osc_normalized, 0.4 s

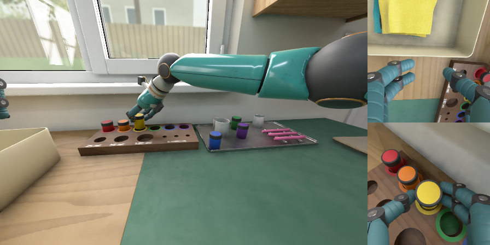R 660 53 78, 53 48 -70, 68 -74 0, 33, tips 0 -26 145, 12 24 147, -12 24 147. L 446 264 163, 18 -1 -98, 98 0 18, 42, tips 0 30 145, 12 -29 147, -12 -29 147. Base. Head -12 22. Camera 199 -19 233, 91 -19 -37, -21 -98 0

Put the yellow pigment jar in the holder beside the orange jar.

[-0.005, 0.000, -0.033, 0.000, 0.000, 0.000, 0.72, 0.000, 0.000, 0.000, 0.000, 0.000, 0.000, 0.000, 0.000, 0.000, 0.000, 0.000, 0.000, 0.000, 0.000, 0.000, 0.34, 0.000, 0.000, 0.000, 0.000, 0.000, 0.000, 0.000, 0.000, 0.000, 0.000, 0.000, 0.000, 0.000, 0.000]
